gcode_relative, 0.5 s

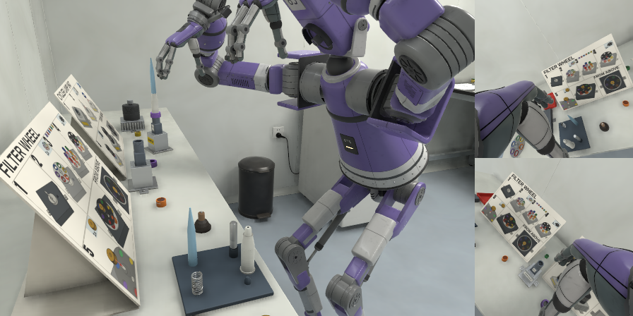R 453 -268 304, 0 0 -100, 100 0 0, 96, tips 15 -12 123, 21 106 124, 4 106 125, -13 107 122. L 487 119 380, 0 0 -100, -100 0 0, 96, tips 15 12 123, 21 -106 124, 4 -106 125, -13 -107 122. Base. Camera 877 629 423, -52 -77 -36, -83 56 0

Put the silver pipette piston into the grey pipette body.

M100 (base) 88.6 26.5 -16.1
